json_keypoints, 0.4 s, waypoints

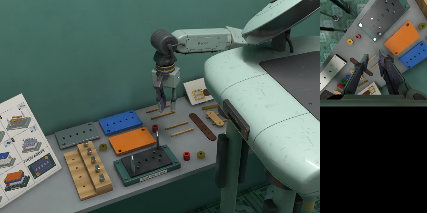R 500 194 968, -1 -1 -100, 62 78 -1, 27. Base. Camera -632 519 1774, 80 -21 -57, -29 -96 -5
{"arm": {"points": [501.0, 194.8, 1088.5, 485.2, 175.6, 968.7, 514.5, 212.3, 968.2]}, "base": [0.0, 0.0, 0.000]}

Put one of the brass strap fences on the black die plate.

{"arm": {"points": [595.0, 65.3, 1042.9, 572.6, 54.7, 923.2, 615.2, 74.4, 922.7]}, "base": [-0.1, 0.0, 0.000]}
